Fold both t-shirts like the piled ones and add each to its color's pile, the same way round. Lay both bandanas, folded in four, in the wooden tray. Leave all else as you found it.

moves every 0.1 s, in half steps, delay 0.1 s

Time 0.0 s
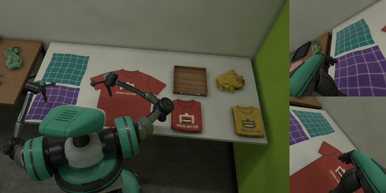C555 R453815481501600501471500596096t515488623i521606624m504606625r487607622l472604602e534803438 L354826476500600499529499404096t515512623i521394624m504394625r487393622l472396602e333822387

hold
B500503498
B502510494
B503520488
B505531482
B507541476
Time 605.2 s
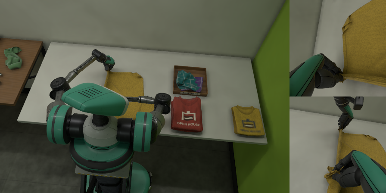C555 R437851481453588505530511595000t516541624i522554626m502549625r488547622l472549610e534811451 L442854551469595508419478446000t518454624i522443627m505454625r487453621l473451609e386799468

R549506500508492519500 L522504499501492526500
R551506502508492517500 L524506499504492528500
R555508501508492517500e576490445 L524506499504492528500
R557510500508492517500e576484441 L526508499505492525500
R557516500507492515500 L526512499505490523500
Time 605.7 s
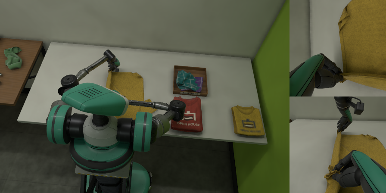C555 R449851481439579506522509597000t516541624i522554626m502549625r488547622l472549610e554811439 L447855551447585507430461440000t518454624i522443627m505454625r487453621l473451609e401796470

R555520501507492513500 L524516499505492523500
R551520500506494509500 L522516499505494522500
R543520499506494507500 L520516500504496518500
R531514500505496505500 L514512499504496511500
R522512499503498504500 L510510498504496507500
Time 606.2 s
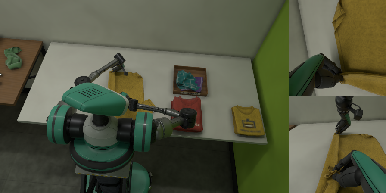C555 R461856481432573506515506599000t516541624i522554626m502549625r488547622l472549610e568808425 L452858551433574506442452434000t518454624i522443627m505454625r487453621l473451609e420795468

R512506500
L502502500500500502500
hold
hold
L500498500
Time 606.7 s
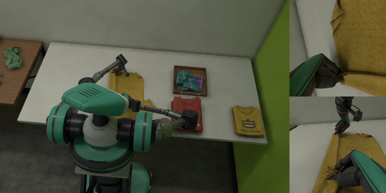C555 R463857481431572507515505599000t516541624i522554626m502549625r488547622l472549610e570808422 L453859551431572506444452433000t519454624i522443627m505454625r487453621l473451609e426795466

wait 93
R502500500503498504500 L502500500
R506500501504498507500 L506500499502498500500
R515500501506496511500 L510502498504496499500
R516498501507496515500 L514502497506494499500
R518498500510496516500 L514502499506494501500
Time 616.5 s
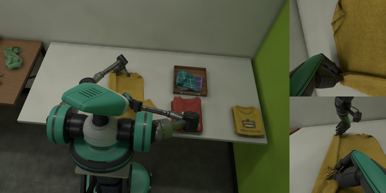C555 R465857481427568507512503599000t516541624i522554626m502549625r488547622l472549610e572808419 L454860551431572506445453431000t519454624i522443627m505454625r487453621l473451609e427795465

R518498500510496516500 L516500499506494501500
R516500499507494515500 L514502497506494501500
R514500499505494513500 L512502498
R510500500504496509500 L506502499504496499500
R508500500503498505500 L505500497
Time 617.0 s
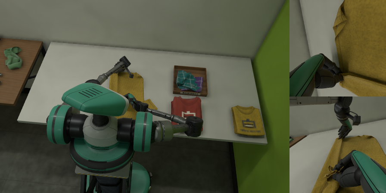C555 R469856481419558507508498600000t516541624i522554627m502549625r488547622l472549610e575808411 L458860551431572507448456427000t519454624i522443627m505454625r487453621l473451609e433796462

L502500498
R500498500500500502500
hold
hold
hold
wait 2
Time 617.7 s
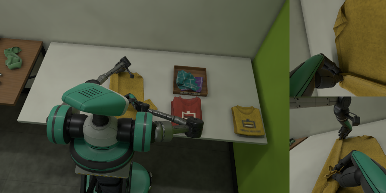C555 R469856481418556508507497600000t516541624i522554627m502549625r488547622l472549610e575808410 L458860551431572506449457426000t519454624i522443627m505454625r487453621l473451609e433796462

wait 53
Rt504535481i497478490m503490495r500502500l500502500 Lt502467481i497525489m500507495r500498501l499498500
Rt501514493i499495497m502503499r499510501l497510501 Lt499488493i499507497m499493499r500491501l498492501
Rt499487500i499514500m502520501r499522501l498519501 Lt497515499i499491498m499482501r499481501l499480501
Rt499477500i499519499m501520500r499522500l500523500 Lt496525500i498485499m499479501r500481500l500479500
Rt499474501i499520499m502517499r501514499l502516499 Lt496528501i499485498m500482501r501488499l501486499
Rt500486500i500510499m501511499r501509499l502508499 Lt498516501i500492499m500487500r501491499l501493499
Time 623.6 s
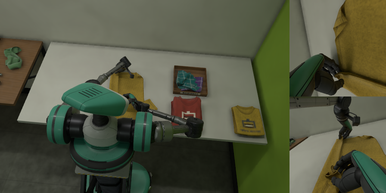C555 R469856481418556508507497600027t515526624i521569626m503567626r486569622l471571610e575808410 L458860551431572506449457426022t516471624i521432626m504436625r487434622l471430610e433796462

Rt500497500i500503500m500506500l501504499 Lt500504500m500494500l501496499
Ri500499500 Lt500499500
hold
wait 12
L501500506501498494500
R504498499 L502498510503494487500
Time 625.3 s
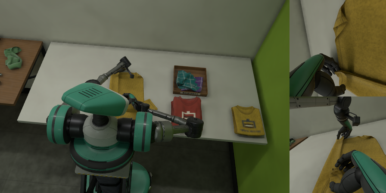C555 R469856481418556508507497600041t515519624i521575625m504575625r487575622l472577609e575808410 L458860551431572506449457426037t515479624i521427625m504427625r487427621l473425609e433796462

R508496498 L503498516504492481500
R514492499 L502496518507490474500
R520486498500500498500 L500496518506488470500
R526482499501500496500 L497494517506488470500
R533476499501500494500 L497486515504488471500
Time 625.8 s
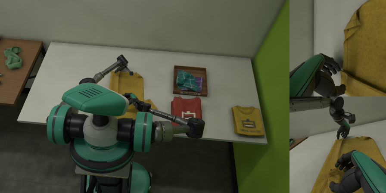C555 R472855481418556508507497600041t515519624i521575625m504575625r487575622l472577609e577806408 L459860554444583505448470420037t515479624i521427625m504427625r487427621l473425609e425796466

R539470500500500490500 L496474511504490473500
R543464501499500484500 L493458508503490475500
R546462503497500478500 L491446504501490477500
R546460507497498474500 L490442500500490480500
R545462509496498472500 L488446492500492482500
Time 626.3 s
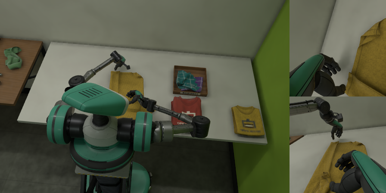C555 R482848481425565508508497600041t515519624i521575625m504575625r487575622l472577609e581794404 L459853557464593503450484415037t515479624i521427625m504427625r488427621l473425609e410795470

R544466515498498470500e505462495 L486450481500492482500e429490505
R541470518498498470500 L482454473500492482500e425490501
R537470523497496468500 L480456465501492484500
R534474524497496468500 L479460459500494488500
R528478525498498470500 L481468459500494490500
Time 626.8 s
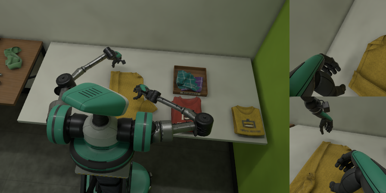C555 R494840486444582505505497600041t515519624i521575625m504575625r487575622l472577609e582785403 L456841552479598503455493411036t515479624i521427625m504427625r488427621l473425609e393793471

R523484522499498474500 L484474464498496492500
R518488517498498480500 L488482472497496495500
R511492512499498486500 L492486479497498496500
R506494507
L497498496
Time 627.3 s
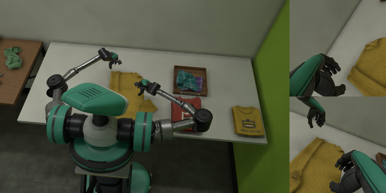C555 R500837491462592503503498600041t515519624i521575625m504575625r487575622l472577609e581784408 L453834544486599502458496410036t515479624i521427625m504427625r488427621l473425609e382793469

R500500500
R500500500
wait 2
L502498500
hold
L502500500
hold
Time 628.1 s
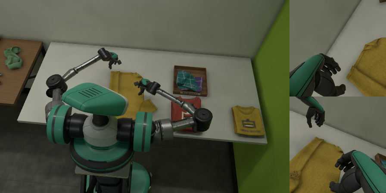C555 R500837491462593503503498600041t515519624i521575625m504575625r487575622l472577609e581784408 L453834543486599501458495410036t515479624i521427625m504427625r488427621l473425609e382793469

hold
hold
R498500511503504493500t500495500i500505500m500505500r500505500l500505500 L499498486502498498500t500506500i500494500m500494500r500494500l500494500
R495500526507506486500 L496500472503496493500t500507500m500493500r500493500
R490502541510510480500 L493502457504494489500l500495500
R487504554511514473500i500501500 L490504445504492489500
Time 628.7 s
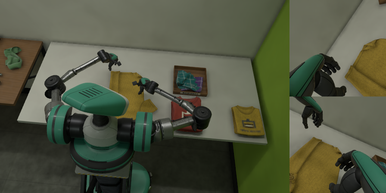C555 R500837494468595507505494600049t515515624i521579625m504579625r487579622l472582609e580784411 L452834540489599503459498409047t515484624i521422625m504422625r487421621l473419609e379794468

R486506560512516471500 L490506435504492489500
R487510564512518471500 L492510430503492487500e450512474
R490516568510520471500 L492514424503490487500e452512473
R490518571511520473500 L491518420502488489500
R493522575510520478500e441508572 L490522414501488494500
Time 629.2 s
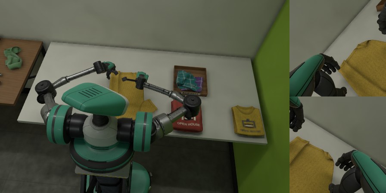C555 R498840511494598518517483597051t515514624i521579625m504580625r487580622l472582609e570786431 L451837522499600507467506406050t515486624i521421625m504421625r487420621l473418609e366798461

R496526577509522484500e440508564 L492524412499488496500
R499530576508522490500 L494530411500488498500
R503536571507520494500 L496536413498486498500
R506540566505518497500 L501542416494486501500
R505544562504516499500 L502548422492488502500
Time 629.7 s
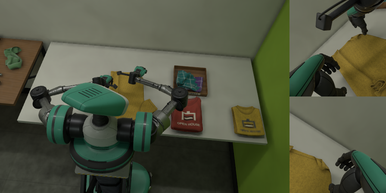C555 R499848530508597524531474592051t515514624i521579625m504580625r487580622l472582609e556789446 L449844500502600507478507403050t515486624i521421625m504421625r487420621l473418609e359803455

R503544554504514499500 L504548432492490502500e507522494
R503540544502512500500 L504544440492490502500e510518498
R503532532502510500500 L505532456492492502500
R503522522502506500500 L504524469494494501500
R502512512 L503512483
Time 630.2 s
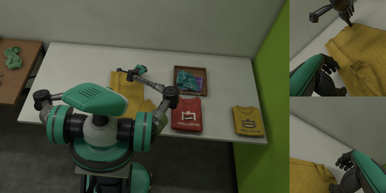C555 R499858542512596525540473587051t515514624i521579625m504580625r487580622l472582609e545795452 L450854485501600501487501401050t515486624i521421625m504421625r487420621l473418609e360809454

L501504494
hold
hold
R502504500 L500508498
R502510502 L503518493500498500500
R504516507 L508528488500494500500
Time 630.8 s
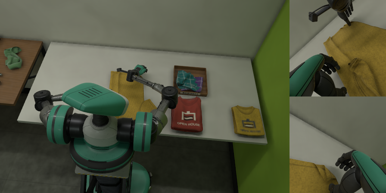C555 R500859543512596525541472587051t515514624i521579625m504580625r487580622l472582609e543796452 L450856484500600500487500401050t515486624i521421625m504421625r487420621l473418609e361810453

R505516513e489500506 L518530486500494500500
R509510523 L531522490500494500500
R512502530 L540508494
R515498534 L546500496500496500500
R515498534 L548498496
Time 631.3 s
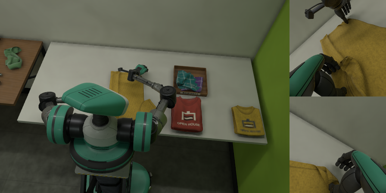C555 R502862547512596525541472587051t515514624i521579625m504580625r487580622l472582609e541797454 L456862481500600500492500400050t515486624i521421625m504421625r487420621l473418609e368815455

R515498534 L548500496500498500500e553508518
R515500534 L546500496500498500500e551504518
R515498534 L546498496500496500500
R515500534 L546498496
R517498533 L549498498
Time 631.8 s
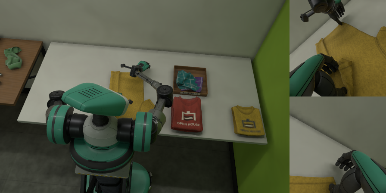C555 R506862556512596525541472587051t515514624i521579625m504580625r487580622l472582609e536798455 L468862480500600500494500400050t515486624i521421625m504421625r487420621l473418609e381818459

R517500531 L546500496500498500500
R516498529 L546500496
R514498528500502502500 L546498496500496500500
R508498521 L547498498500496500500
R505498513500500500500 L547496498500496500500
